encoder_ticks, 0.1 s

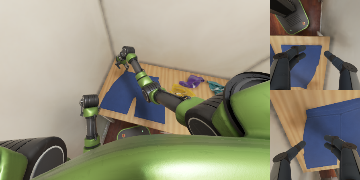R joints -14 33 67 28 -71 134, 684 -22 1012, 0 0 -100, -53 -85 0, 50, tips 0 -34 146, 12 33 147, -12 33 147. L joints -7 -19 132 -37 -94 -121, 358 251 1012, 0 0 -100, 50 87 0, 49, tips 0 34 145, 12 -33 147, -12 -33 147. Torso joints 764. Base. Head -12 64. Camera 94 -12 1748, 43 -9 -90, -21 -98 0
1891,2426,2811,2367,1236,3568,50,0,-34,146,12,33,147,-12,33,147,1963,1830,3547,1632,981,668,49,0,34,145,12,-33,147,-12,-33,147,764,0,0,2048,1910,2776

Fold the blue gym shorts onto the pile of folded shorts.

1891,2426,2807,2368,1239,3566,50,0,-34,146,12,33,147,-12,33,147,1963,1828,3544,1632,984,671,50,0,34,145,12,-33,147,-12,-33,147,739,0,0,2048,1911,2776
